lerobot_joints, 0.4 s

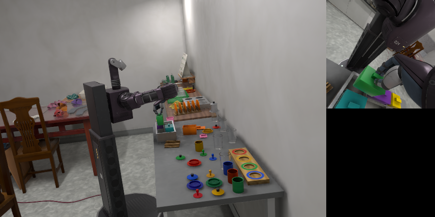R joints 117 60 -114 128 139 -78 -87, 281 -150 197, -3 0 -100, -82 57 2, 7, tips 12 28 104, 20 47 106, 5 48 105, -9 36 47, -19 35 43. Torso joints 624. Base. Camera -602 -1919 752, 45 86 -25, 87 -48 -11
{"j1.pos": 116.5, "j2.pos": 59.5, "j3.pos": -113.6, "j4.pos": 127.7, "j5.pos": 138.8, "j6.pos": -78.4, "j7.pos": -87.0, "grip.pos": 9, "thumb_x.pos": 11.8, "thumb_y.pos": 27.5, "thumb_z.pos": 104.0, "index_x.pos": 19.9, "index_y.pos": 46.5, "index_z.pos": 106.1, "middle_x.pos": 5.3, "middle_y.pos": 48.2, "middle_z.pos": 105.0, "ring_x.pos": -8.9, "ring_y.pos": 35.9, "ring_z.pos": 46.7, "little_x.pos": -18.5, "little_y.pos": 35.5, "little_z.pos": 42.9, "t1.pos": 624.2, "forward.pos": 0.0, "left.pos": 0.0, "turn_left.pos": 0.0}

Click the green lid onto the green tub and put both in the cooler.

{"j1.pos": 117.8, "j2.pos": 57.2, "j3.pos": -119.3, "j4.pos": 128.6, "j5.pos": 137.5, "j6.pos": -77.1, "j7.pos": -92.7, "grip.pos": 0, "thumb_x.pos": 14.3, "thumb_y.pos": 42.5, "thumb_z.pos": 99.7, "index_x.pos": 18.0, "index_y.pos": 37.8, "index_z.pos": 103.0, "middle_x.pos": 4.5, "middle_y.pos": 41.3, "middle_z.pos": 102.2, "ring_x.pos": -8.5, "ring_y.pos": 35.7, "ring_z.pos": 46.8, "little_x.pos": -18.2, "little_y.pos": 35.5, "little_z.pos": 43.0, "t1.pos": 623.8, "forward.pos": 0.0, "left.pos": 0.0, "turn_left.pos": 0.0}
